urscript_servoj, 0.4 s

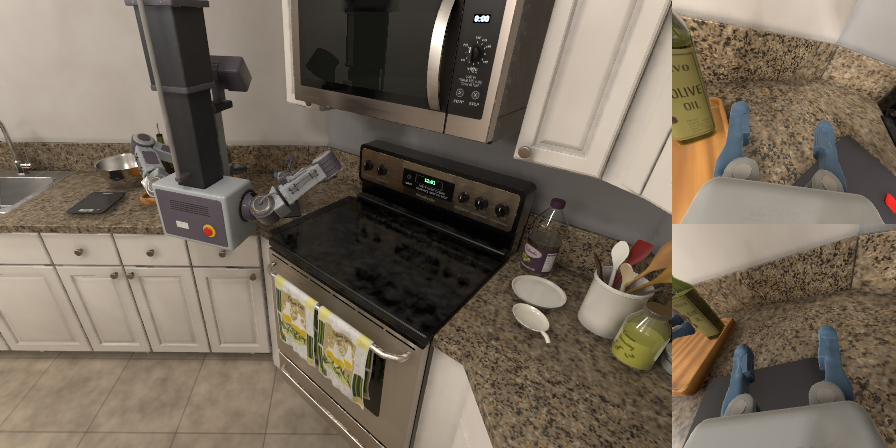R joints 131 41 40 129 -7 43 -62, 465 -77 160, 85 49 -20, 50 -87 -1, 72. L joints 136 54 39 135 12 55 -53, 466 179 158, 96 -17 -21, -18 -98 0, 72. Torso joints 455. Base. Camera -925 -821 794, 82 29 -50, 34 -94 1
servoj([2.2876, 0.7079, 0.6922, 2.2528, -0.1213, 0.7468, -1.0896]) # right
rq_move(0) # right
servoj([2.3692, 0.9358, 0.6859, 2.3621, 0.2173, 0.9512, -0.9178]) # left
rq_move(0) # left
set_torso([0.455])
set_base([0.000, 0.000, 0.0000])

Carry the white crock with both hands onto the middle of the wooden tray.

servoj([2.2881, 0.7078, 0.6922, 2.2560, -0.1197, 0.7495, -1.0883]) # right
servoj([2.3706, 0.9388, 0.6846, 2.3668, 0.2177, 0.9530, -0.9189]) # left
set_base([0.002, -0.120, -0.2351])
